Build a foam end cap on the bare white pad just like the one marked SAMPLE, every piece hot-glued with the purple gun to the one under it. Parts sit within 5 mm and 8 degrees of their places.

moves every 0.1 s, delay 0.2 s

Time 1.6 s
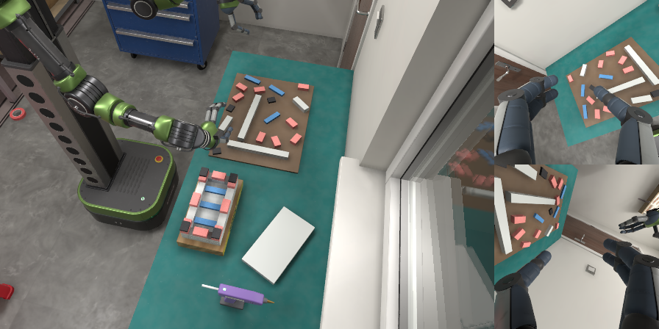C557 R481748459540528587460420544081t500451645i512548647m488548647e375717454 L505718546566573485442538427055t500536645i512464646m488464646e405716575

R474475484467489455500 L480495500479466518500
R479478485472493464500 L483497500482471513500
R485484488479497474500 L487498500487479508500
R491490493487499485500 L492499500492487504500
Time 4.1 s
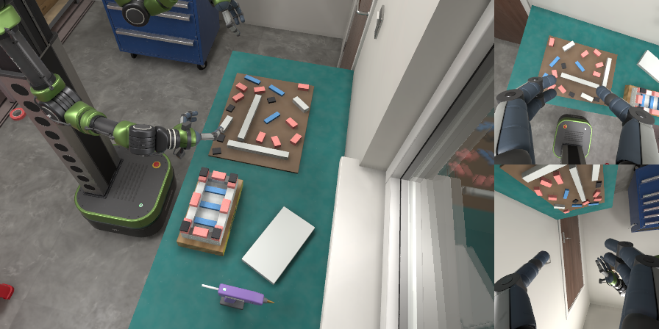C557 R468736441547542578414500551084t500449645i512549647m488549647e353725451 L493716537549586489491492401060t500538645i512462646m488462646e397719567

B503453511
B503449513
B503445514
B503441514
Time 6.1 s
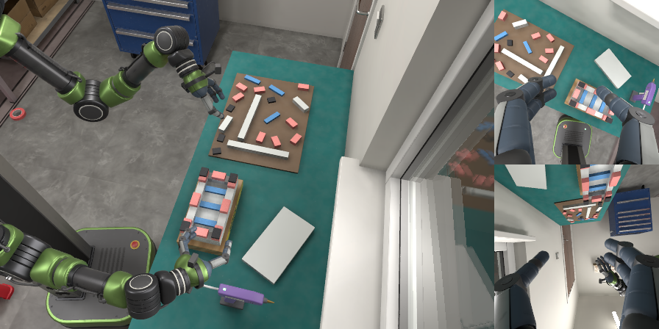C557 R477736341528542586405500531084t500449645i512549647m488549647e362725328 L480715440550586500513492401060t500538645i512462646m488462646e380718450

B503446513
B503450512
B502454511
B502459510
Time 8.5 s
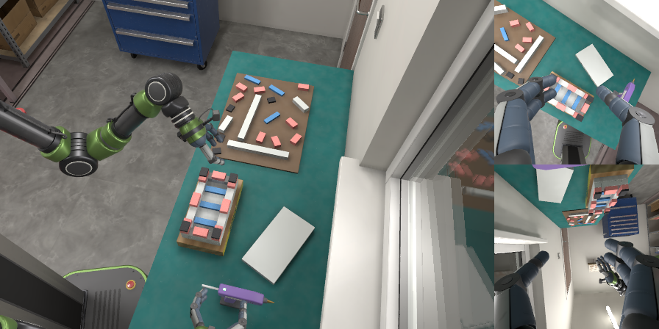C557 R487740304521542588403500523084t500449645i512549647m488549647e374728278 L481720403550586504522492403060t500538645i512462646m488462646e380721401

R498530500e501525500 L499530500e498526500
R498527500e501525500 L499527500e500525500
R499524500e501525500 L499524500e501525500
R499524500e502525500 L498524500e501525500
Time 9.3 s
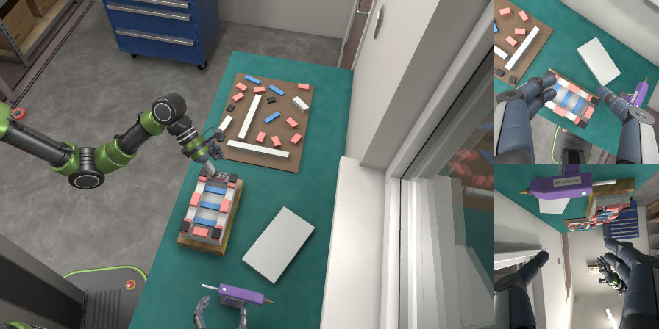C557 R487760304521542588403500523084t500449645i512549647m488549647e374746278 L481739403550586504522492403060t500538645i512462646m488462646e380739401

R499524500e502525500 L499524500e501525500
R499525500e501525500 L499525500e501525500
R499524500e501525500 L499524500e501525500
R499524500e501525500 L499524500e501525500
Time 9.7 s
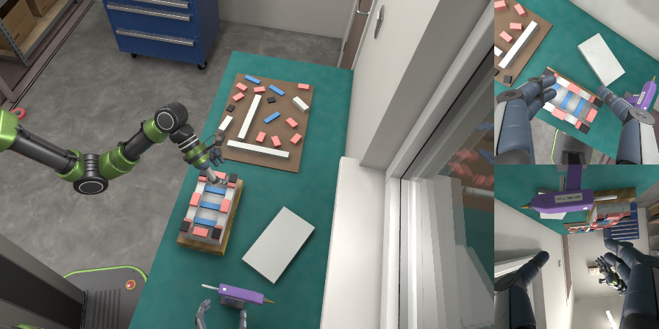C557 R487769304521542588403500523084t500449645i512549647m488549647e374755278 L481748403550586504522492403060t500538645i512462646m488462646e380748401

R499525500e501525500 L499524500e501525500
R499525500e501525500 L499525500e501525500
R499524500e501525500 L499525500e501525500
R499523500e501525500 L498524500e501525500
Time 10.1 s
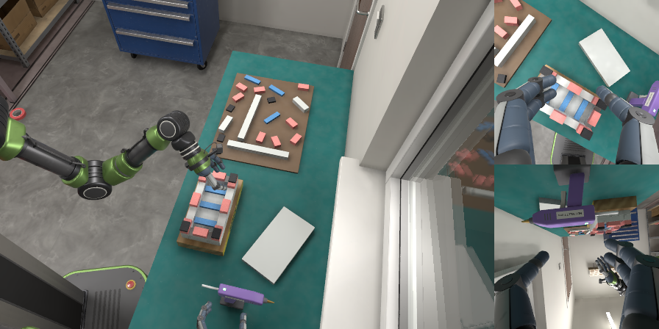C557 R487778304521542588403500523084t500449645i512549647m488549647e374764278 L481757403550586504522492403060t500538645i512462646m488462646e380757401

R499523500e501525500 L498524500e501525500
R499525500e501525500 L499524500e501525500
R499525500e501525500 L499524500e501525500
R499525500e501525500 L499524500e501525500
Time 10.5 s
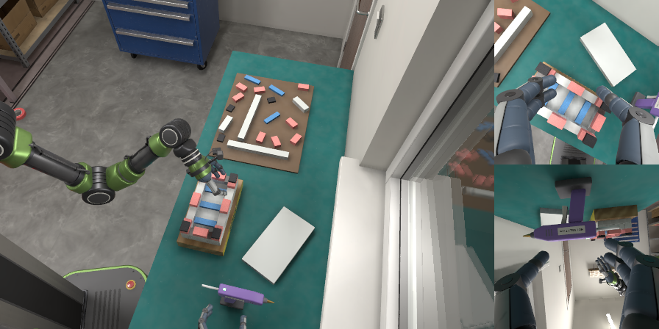C557 R487787304521542588403500523084t500449645i512549647m488549647e374773278 L481766403550586504522492403060t500538645i512462646m488462646e380766401

R499522500e501525500 L499523500e502524500
R499518500e502525500 L499519500e504523501
R499513500e502520500 L499513500e504518501
R499508500e502512500 L499507500e503511501
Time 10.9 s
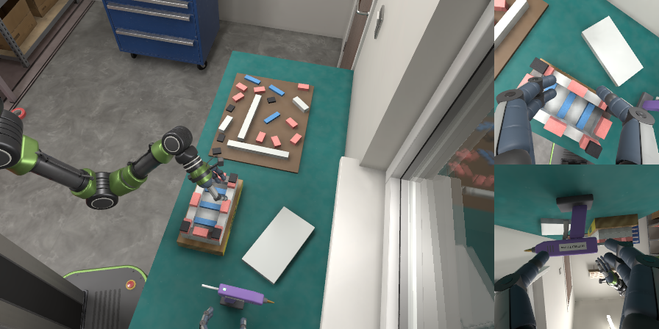C557 R487795304521542588403500523084t500449645i512549647m488549647e374782278 L481775403550586504522492403060t500538645i512462646m488462646e380775401

hold
hold
hold
R501506507t500505500i500495500m500495500
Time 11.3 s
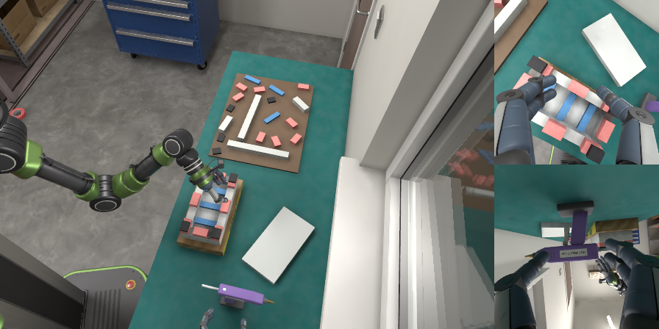C557 R487798304521542588403500523084t500449645i512549647m488549647e374787278 L481777403550586504522492403060t500538645i512462646m488462646e381780401

R503512514
R506517520500499500500t500505500
R507519523t500505500i500495500m500495500
R507519528t500505500i500495500m500495500
R507519533t500505500i500495500m500495500
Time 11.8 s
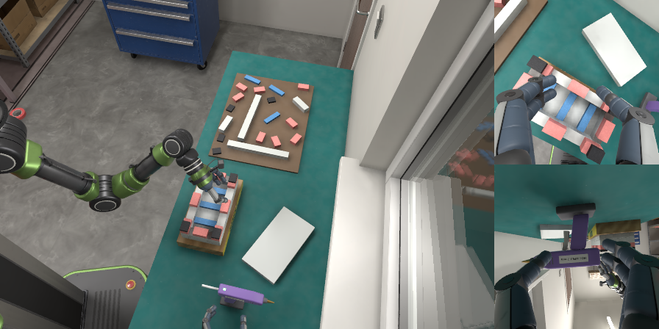C557 R488801308520542588403500523075t500453645i512545647m488545647e374787278 L481777403550586504522492403060t500538645i512462646m488462646e381780401

R505515530t500505500i500495500m500495500
R504511523t500505500i500495500m500495500
R502506513t500505500i500495500m500495500
Rt500505500i500495500m500495500
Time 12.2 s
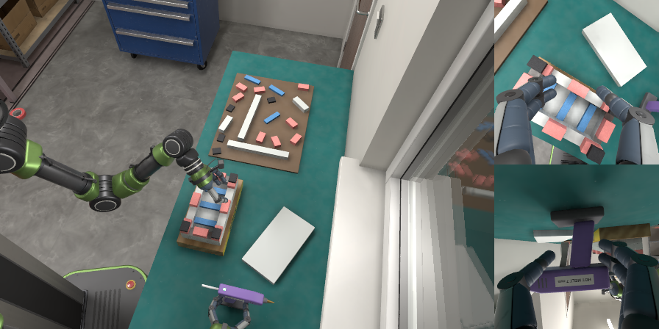C557 R491808319520542589402500522064t500459645i512540647m488540647e376787280 L481777403550586504522492403060t500538645i512462646m488462646e381780401

Rt500505500i500495500m500495500
Rt500505500i500495500m500495500
Rt500499500i500499500m500495500
Rt500499500m500495500
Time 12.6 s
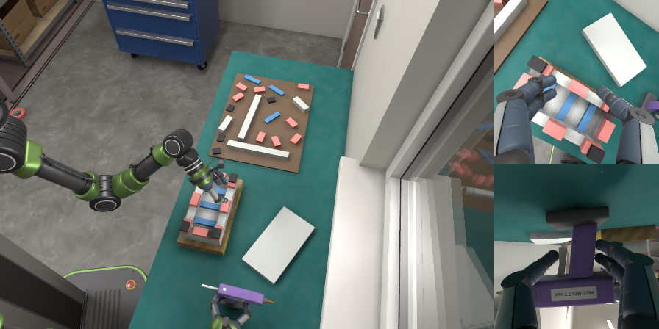C557 R491810322520542588402500522053t500464646i512535647m488534647e376787281 L481777403550586504522492403060t500538645i512462646m488462646e381780401

Rm500495500
Rt500503500i500498500m500499500
Rt500507499i500495499m500497499
Rt500508499m500496499
Ri500494499m500495499
hold
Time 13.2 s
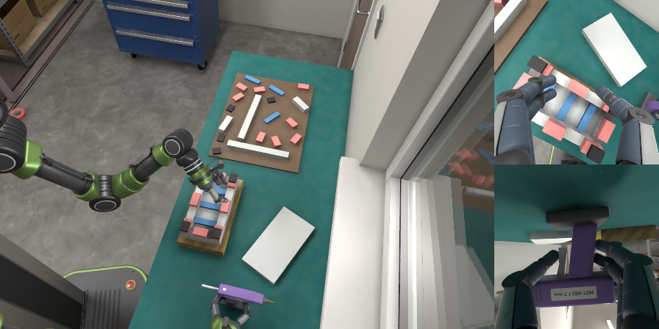C557 R491810322520542588402500522050t500465646i512534647m488530647e376787281 L481777403550586504522492403060t500538645i512462646m488462646e381780401

Ri500494499m500494499
hold
hold
R500499499
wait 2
R500492499 L498497500500500501500t500495500i500505500m500505500
R500482500 L496495501
R500465500500500500500 L492494502500499503500i500505500m500505500
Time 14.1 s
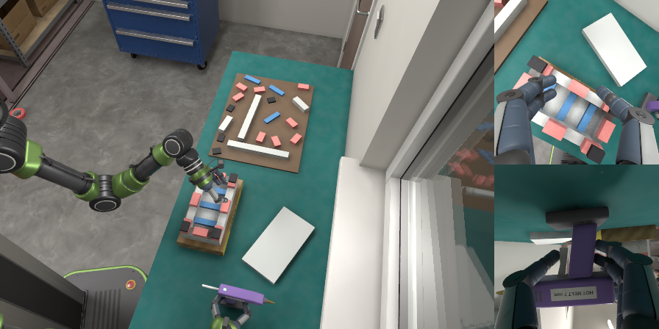C557 R491810322520542588402500522048t500467645i512534647m488530647e377787281 L481777403550586504522492403059t500538645i512462646m488462646e381780401

R500451503500501502500 L488496502500499505500t500495500i500505500m500505500
R503447511502507512500 L485497503499499507500i500505500m500505500
R507451520504514523500 L485498503499499507500t500495500
R513462530508521534500 L485499504499499507500t500499500
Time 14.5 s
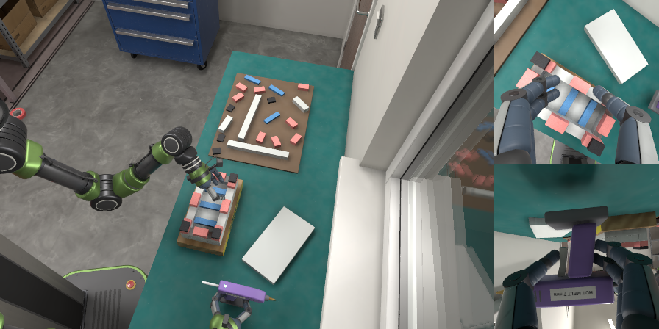C557 R492798322520543588403498523048t500467645i512533647m488529647e377786281 L478776404546589504523493403047t500532645i512468646m488468646e381780402

R517473536512526540500 L486499503500499507500t500495499i500504499m500504499
R519482540517529544500 L486500503500499507500t500501500i500501500m500501500
R520488542521531546500 L486500503499499507500
R520491542527532545500 L485501503499499507500t500502501i500499501m500499501
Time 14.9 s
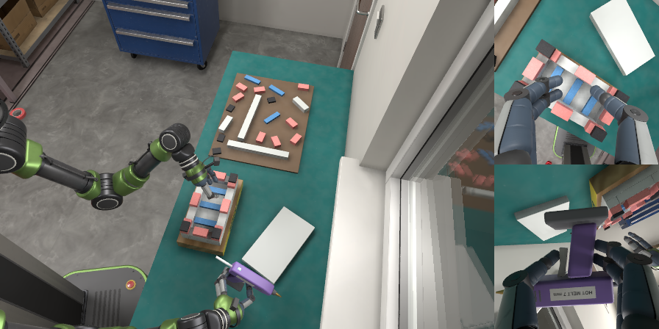C557 R497785333524542587421457543047t500467645i512533646m488529647e386784284 L473776405538592504524494403039t500528645i512472646m488472646e382779402

R519494542530532542500 L486502503499499507500
R518497540533531537500 L488504503500499506500
R516498537532528531500 L490506502500499504500
R511499528526522522500 L493507501
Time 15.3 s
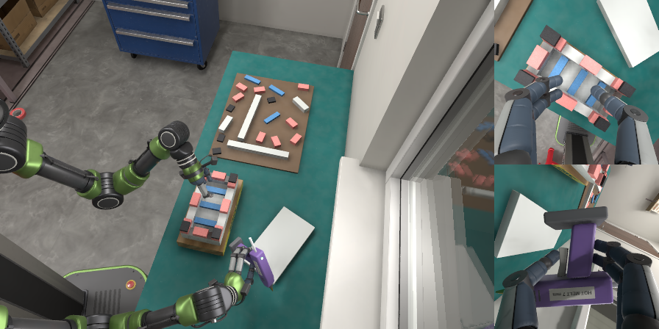C557 R504783348539530587474413541047t500466645i512532646m488528647e397779290 L468777406530595503526495404042t500530646i512471647m488471647e382779403

R507499518518515514500 L496505500500500501500
R503499509510508507500 L498503499
R501499503505503503500 L499501499
hold
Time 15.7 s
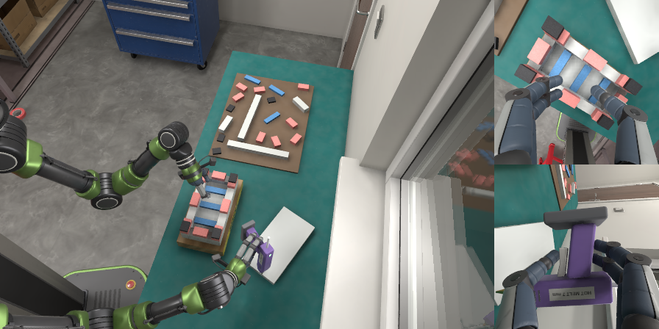C557 R509782357553518583505402518047t500466645i512532646m488528647e399778293 L466779407528596504527496404042t500530646i512471647m488471647e381780403

hold
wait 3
L499499499
hold
L500499499
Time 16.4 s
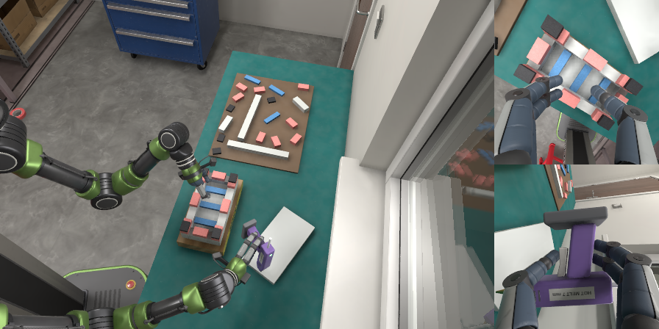C557 R509782358555516582509401513047t500466645i512532646m488528647e399778294 L466779407528596504527496404042t500530646i512471647m488471647e381780403

hold
hold
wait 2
B500504498
B501510495
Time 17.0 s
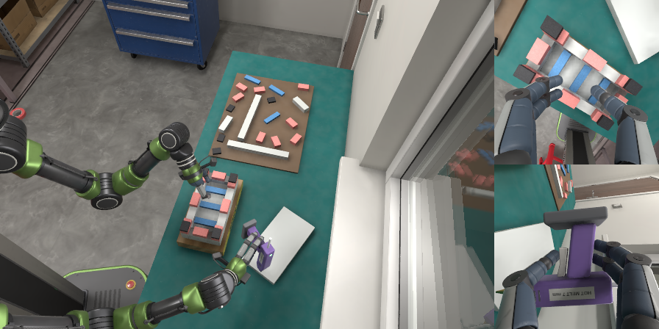C557 R509782358555516582509401513047t500466645i512532646m488528647e399778294 L467779407528596504527496404042t500530646i512471647m488471647e381780403

B502518491
B503525488
Ri500497500m500497499 B504532485
B506538481
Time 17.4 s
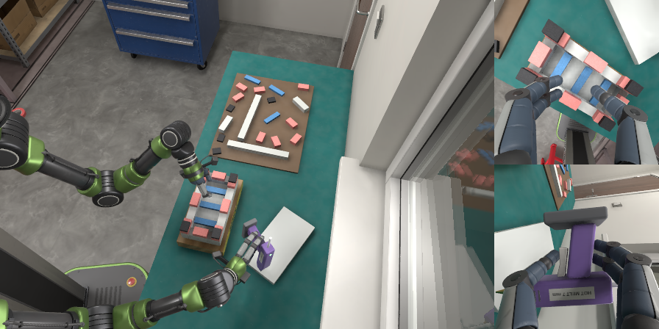C557 R509782359556515581509401513047t500466645i512532646m488528647e398778296 L468779408528596503525496403042t500530646i512471647m488471647e382780406

B506544478
B507550475
B508555473
B509560470
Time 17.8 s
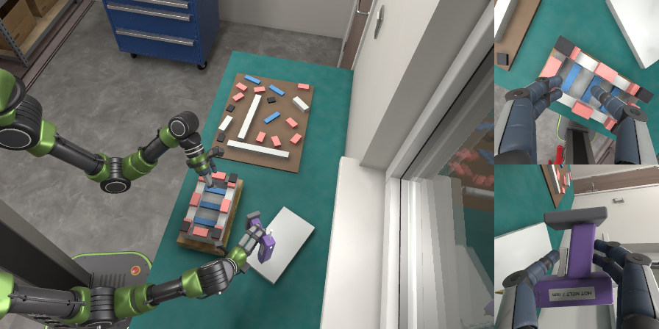C557 R511782366561516578510401512047t500466645i512532647m488528646e396777309 L473779418528596502519496402042t500530646i512471647m488471647e386780419

B509564468
L499500501 B509567467
B510569466
B510570465
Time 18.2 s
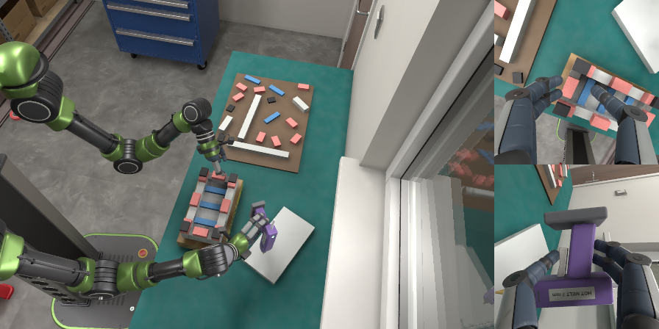C557 R514782375567516573510401511047t500466645i512532647m488528646e395777328 L479779429528596499511496401042t500530646i512471647m488471647e395780439

B511572464
B511572464
B510572464
B510570465
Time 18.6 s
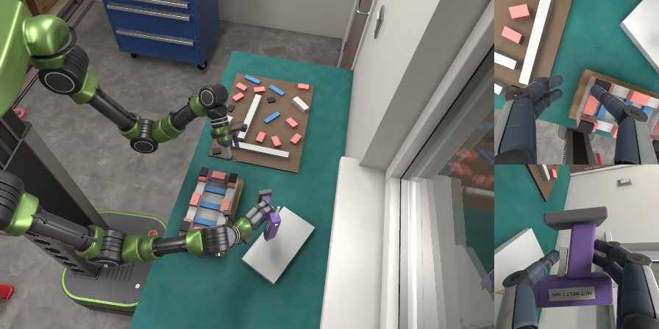C557 R519782387575516564512401510047t500466645i512532647m488528646e395777352 L491779445528596496500496400042t500530646i512471647m488471647e406780462

B510568466
B510565468
B509562469
B508558471
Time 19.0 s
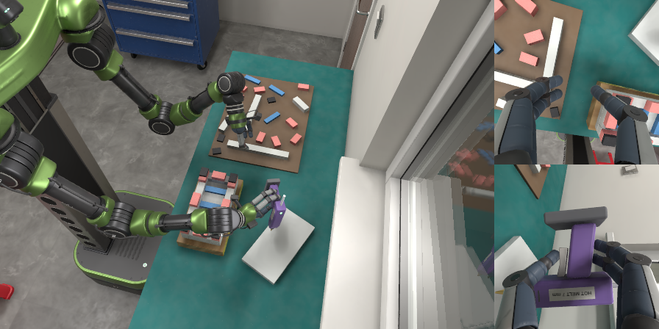C557 R525782397581516556513401509047t500466645i512532647m488528646e398777375 L503779458527596493489496401042t500530646i512471647m488471647e421780483

B507553474
L498499499500500500500 B506547477
B506541479
B505535482
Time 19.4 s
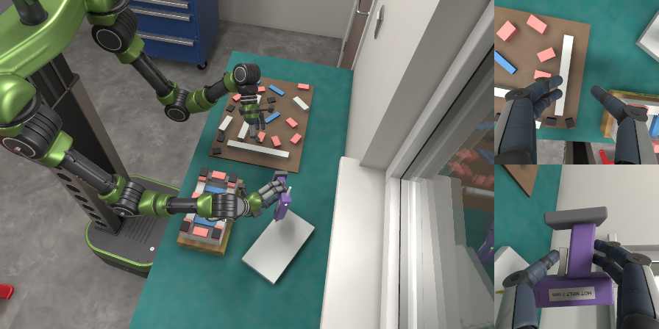C557 R531782405586516549514401508047t500466645i512532647m488528646e402778394 L514779468526596491481496402042t500530646i512471647m488471647e434780500

B504529486
B502522489
B501514493
B501507496
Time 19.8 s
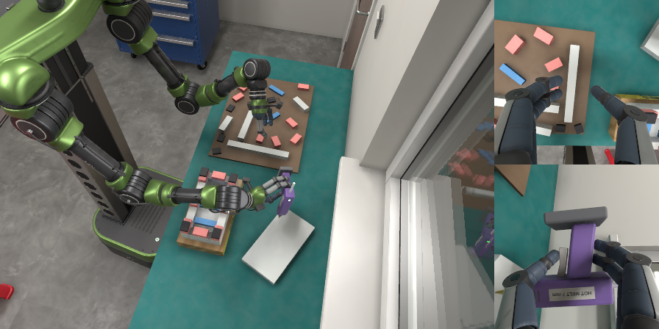C557 R534782409588516545514401507047t500466645i512532647m488528646e406778405 L521780472526596490476496403042t500530646i512471647m488471647e443780510

hold
hold
hold
hold
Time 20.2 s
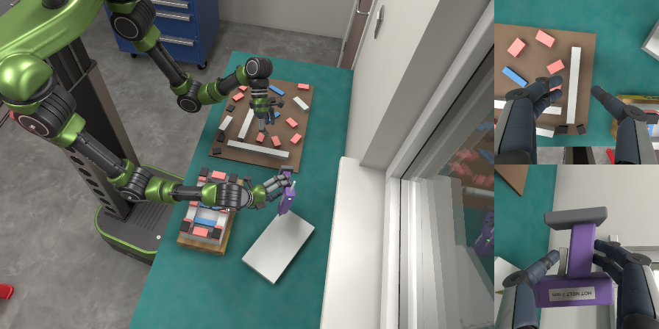C557 R535782410588516544514401507047t500466645i512532647m488528646e407778408 L522779473526596489475496403042t500530646i512471647m488471647e446780512

hold
L499515501502500505500
L500532499504500509500
L501551499505500513500
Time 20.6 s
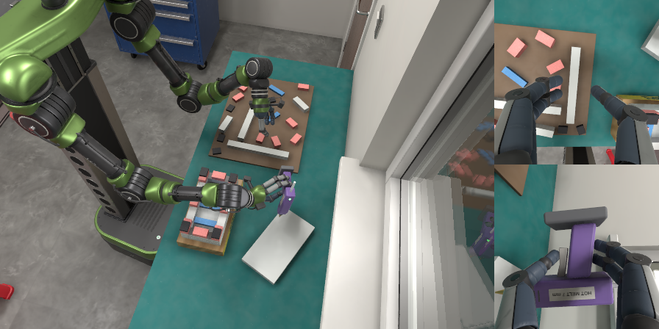C557 R535782410588516544514401507047t500466645i512532647m488528646e407778408 L522779473526596489475496403042t500530646i512471647m488471647e446780512

L501560499506500514500
L500563500506500514500
L500559500505500513500
L499548500503500508500
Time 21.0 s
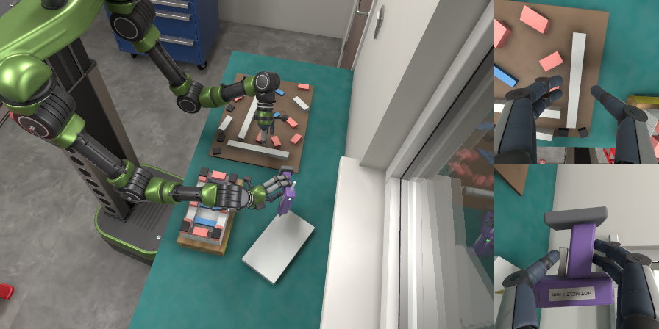C557 R535782410588516544514401507047t500466645i512532647m488528646e407778408 L522798473510599496476498403042t500530646i512471647m488471647e445780512

L499536500
L499524500
L499516500
L499508500500500500500
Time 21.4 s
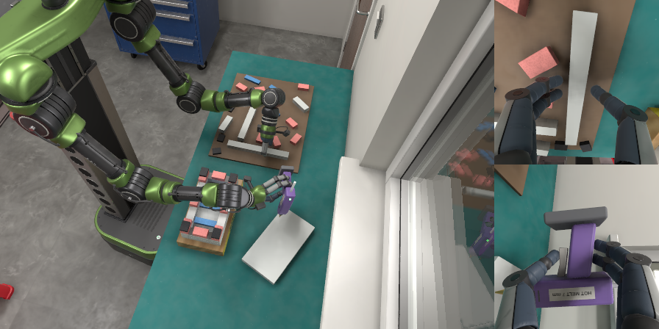C557 R535782410588516544514401507047t500466645i512532647m488528646e407778408 L522815473500600499476499403042t500530646i512471647m488471647e445780511

hold
hold
hold
R499504500t500508498i500496499 Lt500496500i500505500m500505500
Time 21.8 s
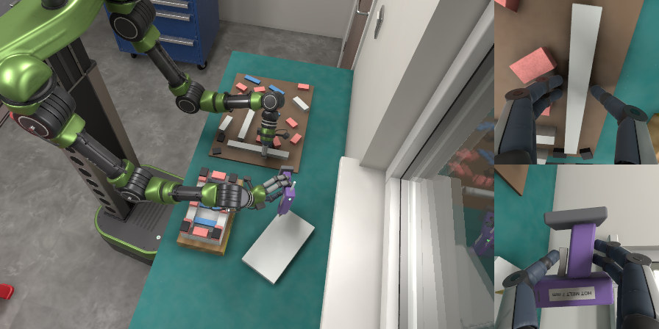C557 R535782410588516544514401507047t500466645i512532647m488528646e407778408 L522818473500600500476500403042t500530646i512471647m488471647e444780512

R499508500t500511498i500494499m500495499 L498499499501500499500t500495500i500506500m500506500
R498510501m500494499 Lt500495500i500506500m500506500
R498508499t500511498i500492499m500492499 Lt500495500i500506500m500506500
R493504494 L499498500500500500500t500495500
R489501487 Lt500497499i500502499m500502499
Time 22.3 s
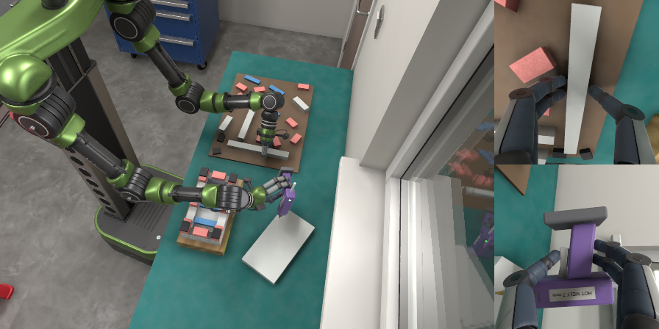C557 R535785410588516544514401507045t500468645i512532646m488528646e406778408 L522818472500600500476500403033t500526646i512476647m488476647e444780511

R485499482 Lt500494498i500505498m500505498
R484499481 L499499500t500491497i500507498m500507498
R483499480 Li500507498m500508498
R484499481 Lt500492497i500507498
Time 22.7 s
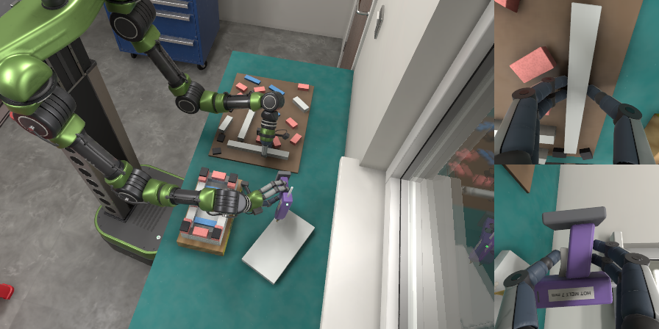C557 R532786406588516544514401507043t500468645i512530646m488526647e404779408 L522818472500600500476500403025t500522645i512480646m488480646e444780511

R484498481 Lt500492498i500507498
R484499481 Lt500493498
R484499481 Lt500495499i500505499m500505499
R484499481 Lt500496499i500504499
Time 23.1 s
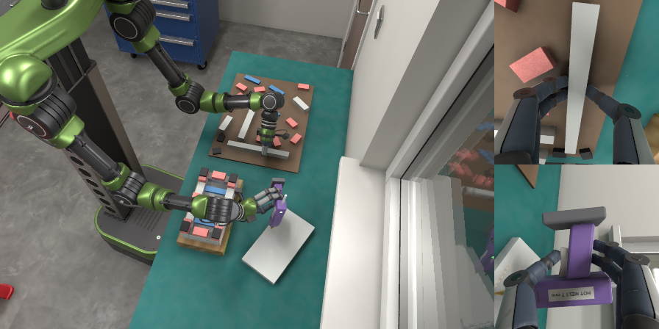C557 R527786399588516544514401507043t500468645i512530646m488526647e401780406 L522818472500600500476500403021t500519644i512482646m488482646e444780511

R484499481 Lt500497499i500503499m500503499
R484498481 Lt500498500i500502500m500502500
R484498481 Lt500499500i500501500m500501500
R484499481
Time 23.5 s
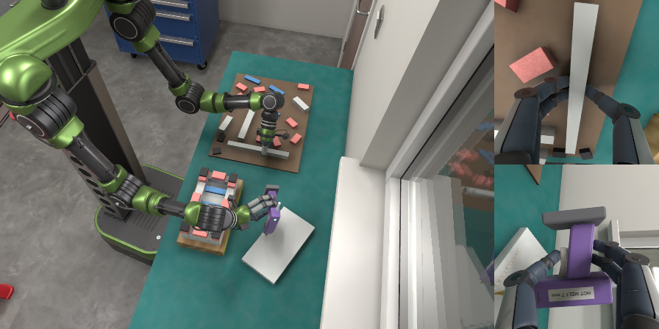C557 R521786392588516544514401507043t500468645i512530646m488526647e398781404 L522818472500600500476500403019t500519644i512483646m488483646e444780511

R484499481
R485499482 Lt500499500i500501500
R489498488 Lt500500501m500501500
R494499494
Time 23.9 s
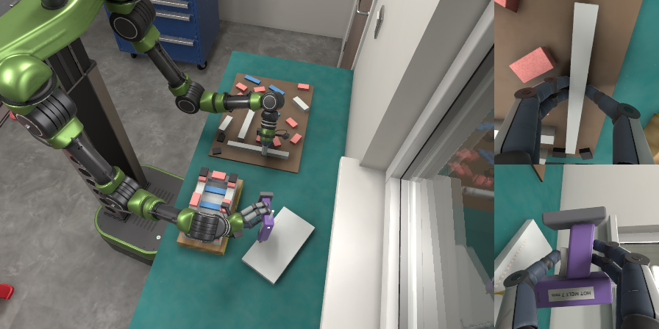C557 R516786385588516544514401507043t500468645i512530646m488526647e395782402 L522818472500600500476500403020t500519645i512483646m488483646e444780511

Li500501500m500500499
Li500499500m500499500
Lt500500499
Rt500509498i500495499m500495498 L499498501
